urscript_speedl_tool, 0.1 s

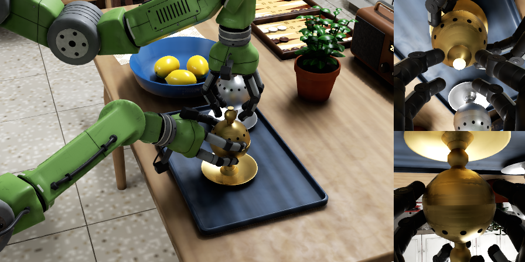R 50 664 898, 74 50 44, -51 0 86, 71, tips 19 -43 146, 18 43 147, -18 44 146, -18 -44 146. L 66 597 922, 0 100 0, -96 0 27, 31, tips 19 24 147, 18 -24 147, -18 -23 146, -18 23 147. Camera 754, -1 58 82, 100 1 0

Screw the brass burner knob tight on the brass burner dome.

speedl(in_tool([0.000, 0.000, 0.000, 0.00, 0.00, 0.00]), a=5) # right
rq_move(113) # right
set_thumb([0.000, 0.000, 0.000]) # right
set_index([0.000, 0.000, 0.000]) # right
set_middle([0.000, 0.000, 0.000]) # right
set_ring([0.000, 0.000, 0.000]) # right
speedl(in_tool([0.004, 0.031, 0.003, 0.00, -0.01, -1.75]), a=5) # left
rq_move(191) # left
set_thumb([0.000, 0.000, 0.000]) # left
set_index([0.000, 0.000, 0.000]) # left
set_middle([0.000, 0.000, 0.000]) # left
set_ring([0.000, 0.000, 0.000]) # left
